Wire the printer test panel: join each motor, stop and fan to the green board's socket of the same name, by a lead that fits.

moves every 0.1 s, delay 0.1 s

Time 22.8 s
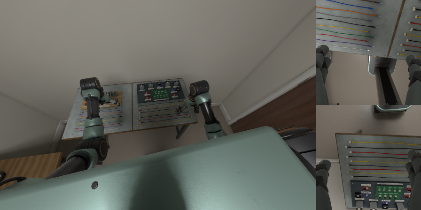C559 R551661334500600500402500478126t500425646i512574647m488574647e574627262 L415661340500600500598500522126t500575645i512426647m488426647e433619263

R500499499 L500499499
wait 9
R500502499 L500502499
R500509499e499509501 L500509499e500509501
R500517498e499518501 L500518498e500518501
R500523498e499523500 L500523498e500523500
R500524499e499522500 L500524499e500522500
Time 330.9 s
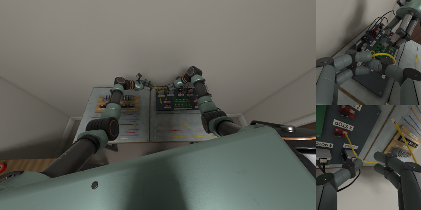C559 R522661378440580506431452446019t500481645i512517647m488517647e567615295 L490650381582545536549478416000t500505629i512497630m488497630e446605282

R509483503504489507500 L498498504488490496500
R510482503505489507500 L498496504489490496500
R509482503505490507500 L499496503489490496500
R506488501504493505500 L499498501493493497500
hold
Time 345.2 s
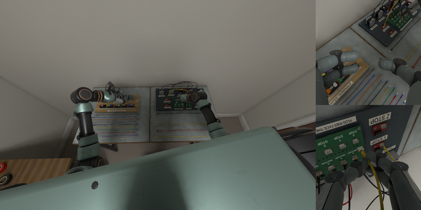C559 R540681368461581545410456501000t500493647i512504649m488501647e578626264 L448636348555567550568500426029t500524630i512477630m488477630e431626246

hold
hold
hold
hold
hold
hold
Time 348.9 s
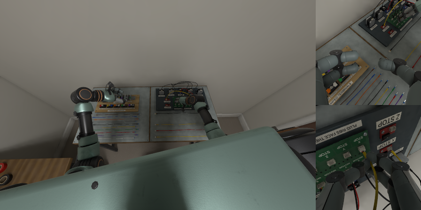C559 R541688369462580546411455506000t500497644i512505648m488500646e576626265 L448636348555567550568500426029t500524630i512477630m488477630e431626246

hold
hold
hold
R501503497t500516491i500481491m500486492
R500499498t500513493i500483492m500488494
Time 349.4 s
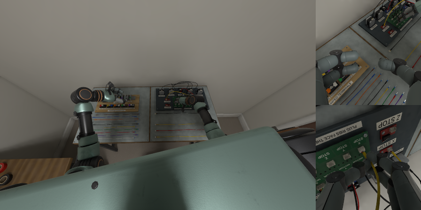C559 R541688370462580547411455506000t500498644i512505648m488500646e575627265 L448636348555567550568500426029t500524630i512477630m488477630e431626247

R500496499t500512494i500484493m500490495
R500495499t500511495i500486494
R500495499t500508496i500488495m500493496
Rt500507497i500490495m500494497
Rt500508496i500489495m500493497
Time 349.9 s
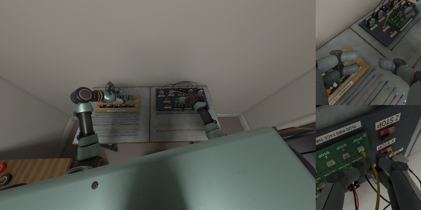C559 R540687368463581545411455506000t500497645i512504648m488500647e575627264 L448636348555567550568500426029t500524630i512477630m488477630e431626245

Rt500505498i500492496m500495498
R500499499
hold
hold
Rt500506497i500491496m500494497
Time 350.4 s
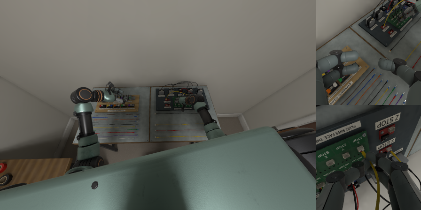C559 R540688369463581546411455506000t500496645i512504648m488501647e575627264 L448636348555567550568500426029t500524630i512477630m488477630e431626246

R500499499i500492496
Ri500491496
Rt500507497i500490495m500493497
Rt500508496
Rt500509496i500489495m500492496
Rt500506497i500492496m500495497
Rt500497499i500501497m500504499
Rt500488500i500511498m500514500
Rt500486501i500513499m500516500
Rt500486501i500514500
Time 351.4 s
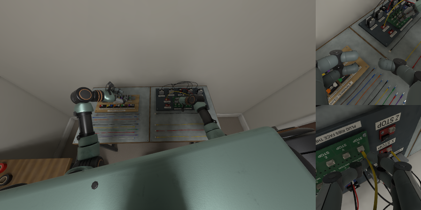C559 R540688369463581546411455506000t500490645i512508646m488507646e575627264 L448636348555567550568500426029t500524630i512477630m488477630e431626246

Rt500493500i500508500
Rt500498500i500503500m500503500
hold
hold
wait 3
R499493496500498500500
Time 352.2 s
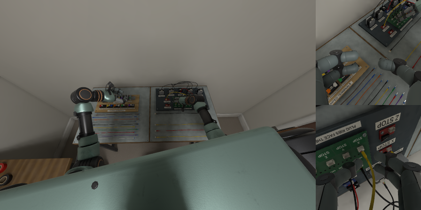C559 R540688369463581546411455506019t500482646i512518647m488517647e575627264 L448636348555567550568500426029t500524630i512477630m488477630e431626246

R498484491500495500500t500499500m500501500
R497477487500492500500t500493500i500507500m500507500
R497474487500491500500
R497472489500490500500
R498468492500488500500
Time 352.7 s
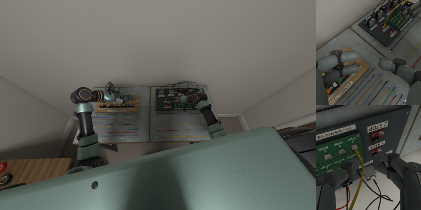C559 R539679364458581541410456496030t500476646i512523647m488523647e579626262 L448636348555567550568500426029t500524630i512477630m488477630e431626246

R498466492500487501500
R499466491500487500500
R501467490500490500500
R504467490
R504475492
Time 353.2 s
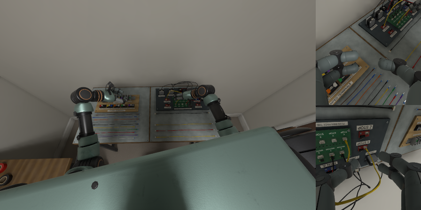C559 R538662359451581532413456479032t500475646i512524647m488524647e588623264 L448636348555567550568500426029t500524630i512477630m488477630e431626246

R501487496
R500497498
hold
hold
hold
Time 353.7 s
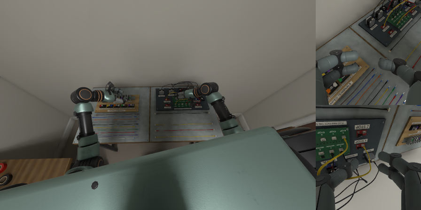C559 R539657358451581532413455479032t500475646i512524647m488524647e592621264 L447636348555567550568500426029t500524630i512477630m488477630e431626246

R500478498 Lt500505500i500495500m500495500
R501460501500499500500t500504500i500496500m500496500 L498501499500500501500t500511503i500486506m500486506
R503465519500495498500t500505500i500495500m500495500 L491509500496500506500t500515510i500482515m500482515
R505483538500491497500t500505500i500495500m500495500 L482517502493500512500t500519515i500485514m500485514
R498496548500487497500t500502500i500498500m500499500 L476522503490501515500
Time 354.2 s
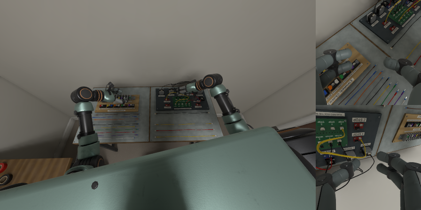C559 R540646364451582530413457475026t500478646i512521647m488521647e594618271 L445639348551572548568501426055t500535636i512463640m488463640e430626247

R491499548499484498500t500504499i500497499m500497499 L473523501489501516500i500494504m500494504
R483497538499482500500t500502500i500497500m500498500 L474518498489501515500
R478493528500481501500t500503499i500497499m500497499 L477514496490501514500m500497501
R475491519500481502500t500505498i500496499m500496499 L480510494491501512500
R473488514500481503500t500501500i500499500m500499500 L482508494491501511500
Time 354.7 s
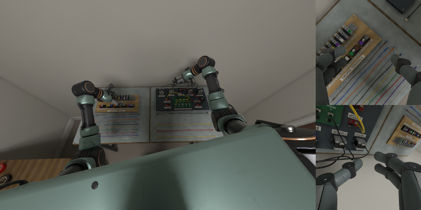C559 R533644383444582513425457450018t500482645i512517646m488518646e577613295 L432649347530590532565505424075t500547645i512454647m488454647e431623254

R472486510500482503500t500499501i500500501 L483506495492500509500
R471484508500483504500m500501501 L484506496492500508500
R471483504500483504500 L485505495492501508500
R470481501501482504500 L486503495492501508500
R471479498501482504500 L487501494493500508500
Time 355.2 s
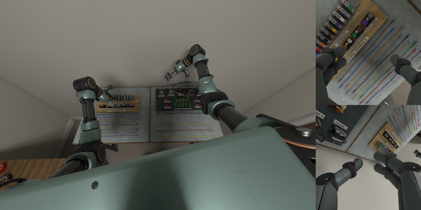C559 R519637387438578493448452430018t500482646i512517647m488517647e563601311 L424653345516597518564503423075t500547645i512454647m488454647e431620259

R472478496501482505500 L487500494493500507500
R473477494501483505500 L488500493493500507500
R473477492501483505500 L488500494493500506500
R474476490501483505500 L489499494493500506500
R477477489501484504500 L489498494494500506500
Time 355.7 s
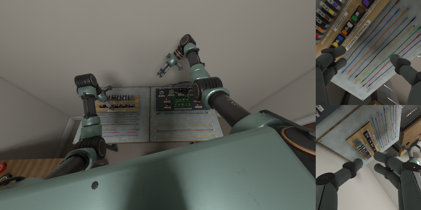C559 R504626385436573474477450417018t500482646i512517647m488517647e552588320 L417654342505600505563501423075t500547645i512454647m488454647e431618264

R485484492501489503500 L494498496496500504500
hold
R501499497
hold
hold
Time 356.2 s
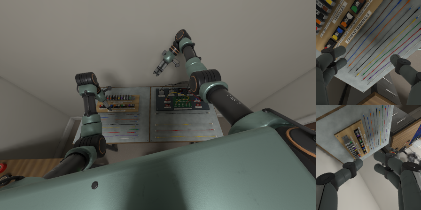C559 R499621383438571466490450414018t500482646i512517647m488517647e548581323 L414654341500600500563500423075t500547645i512454647m488454647e432617266

hold
hold
R500499497
L500500499
R500499497
R500499497
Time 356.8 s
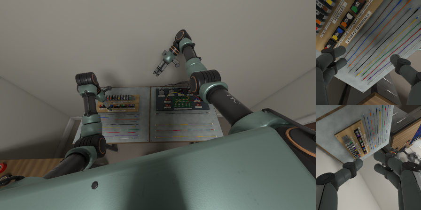C559 R499621383438571467489450414018t500482646i512517647m488517647e548581323 L415654341500600500563500423075t500547645i512454647m488454647e432617266

hold
hold
B500499497
B499494489
B498487476
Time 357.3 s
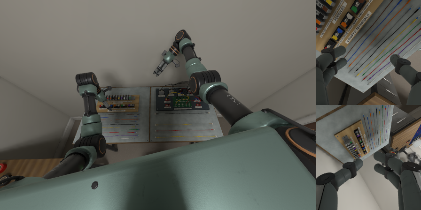C559 R499621382438571467489450414018t500482646i512517647m488517647e548581323 L415654341500600500563500423075t500547645i512454647m488454647e432617266

B497480463
L505497499 B497475451
B496470441
B494465433
B493462426
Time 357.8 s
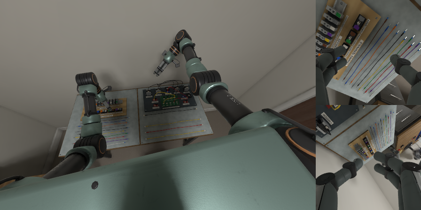C559 R499621382438571467489450414018t500482646i512517647m488517647e548581323 L415654341500600500563500423075t500547645i512454647m488454647e432617265

B493460422
B493459419
B492459419
B492460421
B493463427
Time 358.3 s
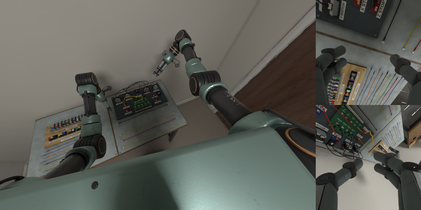C559 R499621382438571466489450414018t500482646i512517647m488517647e548582322 L414654340500600500563500423075t500547645i512454647m488454647e432617265

B495467435
B496472444
B497477454
B497483466
B498490479
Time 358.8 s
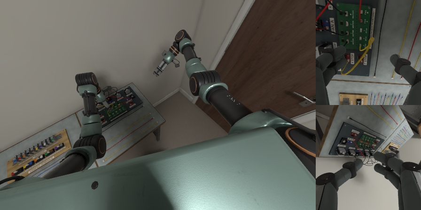C559 R498621382437570467490450414018t500482646i512517647m488517647e546582322 L414654341500600500563500423075t500547645i512454647m488454647e430617265

hold
hold
hold
L499500499
hold
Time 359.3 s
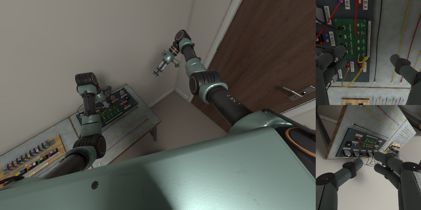C559 R499621383438571467490450414018t500482646i512517647m488517647e548581323 L414654341500600500563500423075t500547645i512454647m488454647e432617266

hold
hold
hold
hold
L499503498
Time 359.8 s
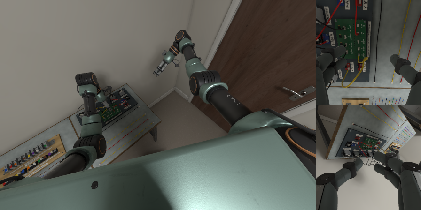C559 R499621382438571467490450414018t500482646i512517647m488517647e547581323 L414654341500600500563500423075t500547645i512454647m488454647e431617266

L501519494
L503537488
L504546484
L504547483500501500500
L505546481
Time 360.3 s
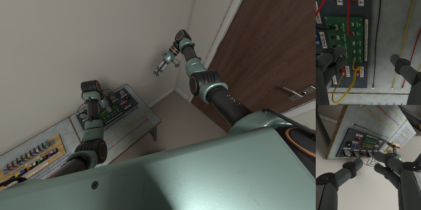C559 R499621382438571467489450414018t500482646i512517647m488517647e548581323 L415667337500600500563500423075t500547645i512454647m488454647e433620260

L505543480
L503526487
L501509494
hold
hold
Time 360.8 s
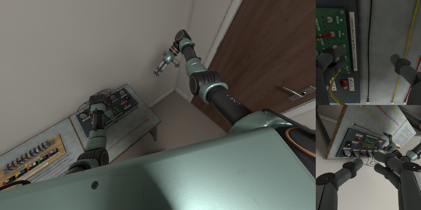C559 R499621383438571467489450414018t500482646i512517647m488517647e548581323 L417684331500600500563500422075t500547645i512454647m488454647e435624253

hold
hold
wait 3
L513508499498500498500
L525517498496501497500
L529520498496501496500
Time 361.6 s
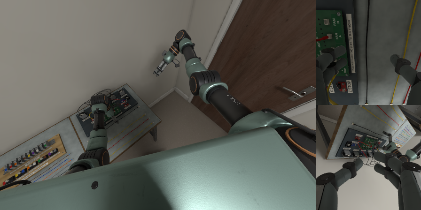C559 R499621383438571467489450414018t500482646i512517647m488517647e548581323 L420686330502600498563497422075t500547645i512454647m488454647e436624253

L524518498497501497500
L516516498498500498500
L507514498
L501513498
L500512498
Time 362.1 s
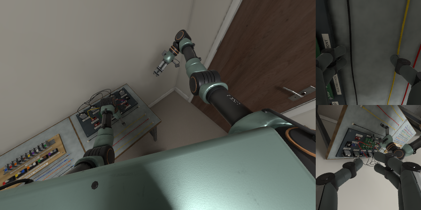C559 R499621383438571467489450414018t500482646i512517647m488517647e547581323 L429695330505600493562491422075t500547645i512454647m488454647e440623256

L500506499
L500502499
hold
hold
hold
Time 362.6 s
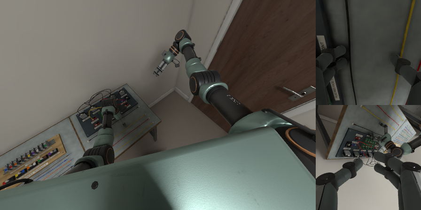C559 R499621383438571467489450414018t500482646i512517647m488517647e548581323 L429698330505600494562492422075t500547645i512454647m488454647e440623256

hold
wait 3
L501500498
L503501495
L506501491
L508501488
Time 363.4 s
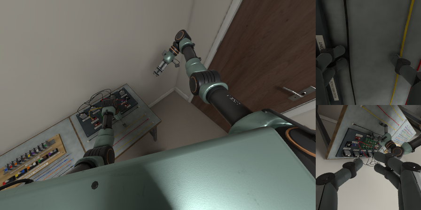C559 R499621383438571467489450414018t500482646i512517647m488517647e548581323 L429698329505600494562492422076t500547645i512452647m488454646e440623256

L509500488i500503500
L509500488
L508499489i500504500
L505499493
hold
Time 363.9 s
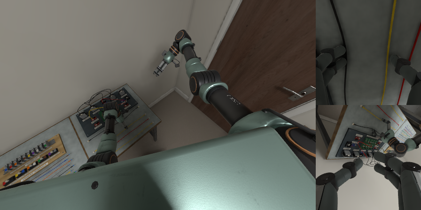C559 R499621383438571467490450414018t500482646i512517647m488517647e547581323 L433698324505600494562492422075t500546645i512454646m488454646e444625250

Li500500501
Li500499500
Lm500501500
L500499499
L499495500
L497491501t500496497i500504496m500504497
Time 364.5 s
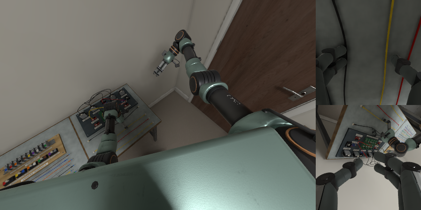C559 R499621383438571467489450414018t500482646i512517647m488517647e548581323 L434698324505600494562492422075t500546645i512455647m488454646e444625250

L495490503501500501500t500491492i500512486m500512486
L493491504t500488487i500513485m500513485
L491493503502500501500t500488487i500511488m500511488
L490494504502500502500t500491491i500510495m500510495
L490495503502500502500i500510498m500510498
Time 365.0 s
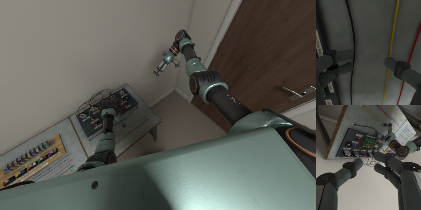C559 R499621383438571467489450414018t500482646i512517647m488517647e548581323 L430694325504600496562494422046t500533632i512469632m488469632e443625250

L490494504503500502500i500513499m500512499
L490494504503500502500t500497500i500513500m500513500
L491494503502500502500t500495500i500505500m500505500
L494496502t500491500i500505500m500505500
Lt500488500i500503500m500504500
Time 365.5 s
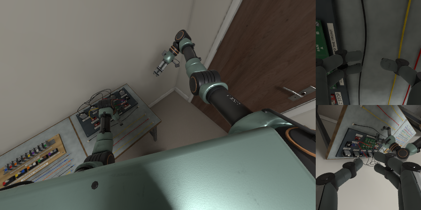C559 R499621383438571467489450414018t500482646i512517647m488517647e548581323 L425692328500600499562499422026t500526629i512484631m488483631e441625250

Lt500500499i500502499m500502499
L500499499501500500500t500496497i500507497m500507497
Lt500497500i500501500m500501500
hold
Lt500496501
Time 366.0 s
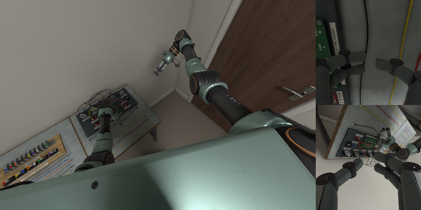C559 R499621383438571467489450414018t500482646i512517647m488517647e548581323 L425692328500600500562500422012t500518628i512489630m488488630e441625250

Lt500497499i500502499m500503499
Lt500498500i500499500m500499500
Lm500499500
hold
Lm500499500
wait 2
L505510505500502500500
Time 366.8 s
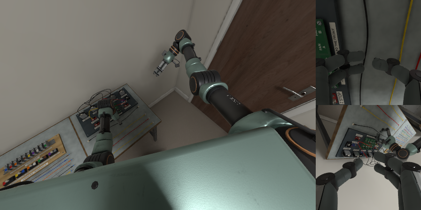C559 R499621383438571467489450414018t500482646i512517647m488517647e548581323 L425692328500600500562500422011t500514629i512487630m488487630e441625250

L510521509500504500500
L509522508
L503517503
L500513499
L499513497
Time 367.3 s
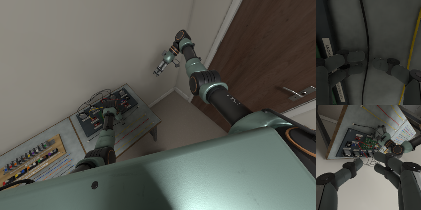C559 R499621383438571467489450414018t500482646i512517647m488517647e547581323 L428701331500600500559499419011t500514629i512487630m488487630e441623254

L499507498
hold
L500499499
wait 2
L500501499
L500502499t500496500i500504500m500504500
L500503499t500495500
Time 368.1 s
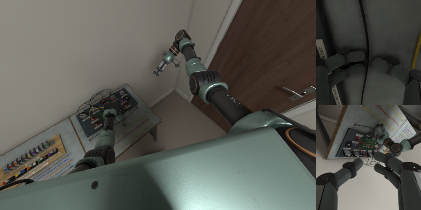C559 R499621383438571467489450414018t500482646i512517647m488517647e548581323 L427704331500600500559500419010t500514629i512487630m488487630e441623255

Li500504500
L501503498t500496501i500504501m500504501
L501504497i500504501m500504501
Lt500497501i500504501m500504501
Lt500496500i500505500m500505500
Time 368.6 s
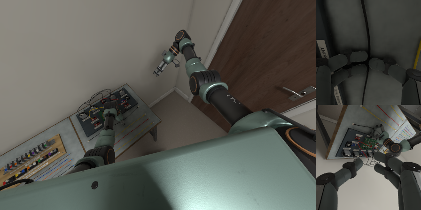C559 R499621383438571467489450414018t500482646i512517647m488517647e547581323 L427704332500600500559500419001t500509629i512491630m488491630e441623256

L501504496i500505500m500505500
Lt500496500i500505500m500505500
Lt500496500i500505500m500505500
L501504496t500496500i500505500m500505500
Lt500501500m500506500
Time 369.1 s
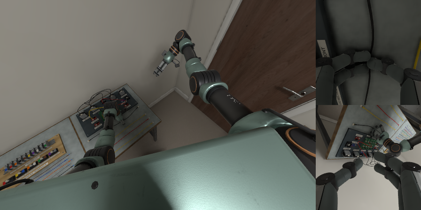C559 R499621383438571467489450414018t500482646i512517647m488517647e547581323 L427703332500600501559500419000t500507630i512495631m488494631e441623256

Lt500494496i500506497m500505497
L501504496t500488491i500510493m500510493
Lt500483487i500513490m500513490
Lt500484488i500513491m500512492
L501503497t500485489
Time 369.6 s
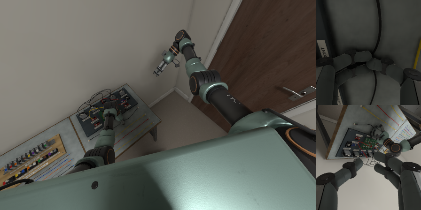C559 R499621383438571467489450414018t500482646i512517647m488517647e547581323 L427704332500600500559500419000t500506629i512496630m488497630e441623256

L501504497
hold
hold
L501500497
L501496497
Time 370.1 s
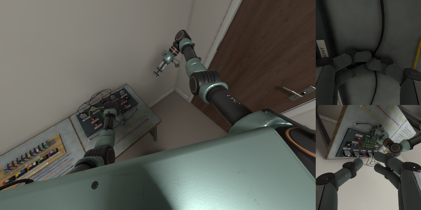C559 R499621383438571467490450414018t500482646i512517647m488517647e547581323 L427704332500600500559500419000t500505629i512496630m488497630e441623256

L500493498
L499489500500500499500
L499486502501500497500
L497480506502500494500
L495470510503500490500
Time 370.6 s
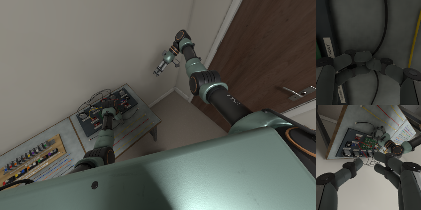C559 R499621383438571467490450414018t500482646i512517647m488517647e547581323 L427699332503600501559499419000t500505629i512496631m488497631e440623255

L494461514503501486500
L495453515504504484500
L496449513506506484500
L497446510507508484500
L499447507506509485500
